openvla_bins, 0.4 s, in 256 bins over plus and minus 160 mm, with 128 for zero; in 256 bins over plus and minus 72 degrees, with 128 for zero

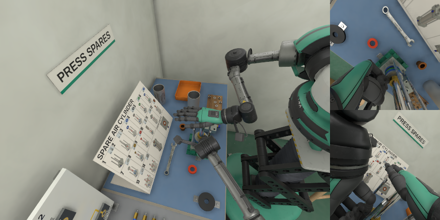R 129 83 684, -35 55 76, -90 -42 -12, 30, tips 55 104 74, 27 143 97, 4 153 101, -18 144 98, -40 123 85. L 180 135 708, 35 -38 86, 5 -90 -42, 0, tips 21 -44 80, 18 -48 125, 6 -44 75, -10 -40 66, -22 -39 60. Base. Camera 729, -10 -67 -74

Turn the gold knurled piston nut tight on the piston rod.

128 128 128 128 128 128 80 128 128 128 128 128 128 128 128 128 128 128 128 128 128 128 127 127 129 128 128 128 0 128 128 128 128 128 128 128 128 128 128 128 128 128 128 128 128 128 128
